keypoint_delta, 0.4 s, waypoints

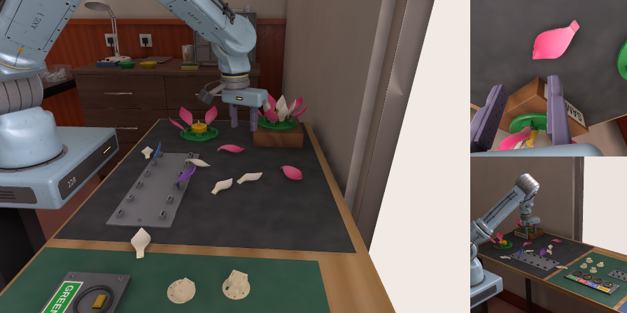R 2 249 701, 3 100 1, -84 2 54, 44. Camera 324, 0 44 90, 100 0 0

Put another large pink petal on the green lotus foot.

R502497489507499535488499482
